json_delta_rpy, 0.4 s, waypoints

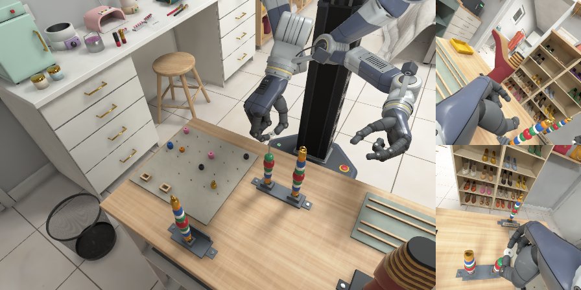R 562 49 197, 13 28 -95, 91 -41 0, 7, tips 18 30 107, 18 61 109, 7 44 64, -10 42 57, -22 41 52. L 473 235 174, 78 -60 -18, -61 -79 0, 21, tips 16 -21 125, 15 -72 125, 7 -44 74, -10 -40 66, -22 -39 60. Base. Camera 992 237 652, -55 -45 -71, -55 83 -9

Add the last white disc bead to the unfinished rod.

{"right": {"position": {"x": 2.0, "y": -1.2, "z": -6.0}, "grip": 0.00, "thumb": {"thumb_x": -0.1, "thumb_y": 3.0, "thumb_z": -2.1}, "index": {"index_x": 0.6, "index_y": -4.7, "index_z": -2.7}, "middle": {"middle_x": 0.0, "middle_y": 0.1, "middle_z": 0.0}, "ring": {"ring_x": -0.1, "ring_y": -0.6, "ring_z": 0.5}, "little": {"little_x": 0.3, "little_y": 0.0, "little_z": 0.0}}, "left": {"position": {"x": 0.2, "y": -0.3, "z": 0.0}, "rotation": {"roll": 0.0, "pitch": 0.1, "yaw": 0.0}, "thumb": {"thumb_x": 0.1, "thumb_y": 0.7, "thumb_z": 0.0}, "index": {"index_x": 0.0, "index_y": 0.1, "index_z": 0.0}, "middle": {"middle_x": 0.0, "middle_y": 0.1, "middle_z": -0.3}, "ring": {"ring_x": -0.1, "ring_y": -1.0, "ring_z": -1.3}, "little": {"little_x": 0.2, "little_y": 0.1, "little_z": 0.0}}, "base": {"forward": -0.1, "left": -0.1, "turn_left": 0.0}}
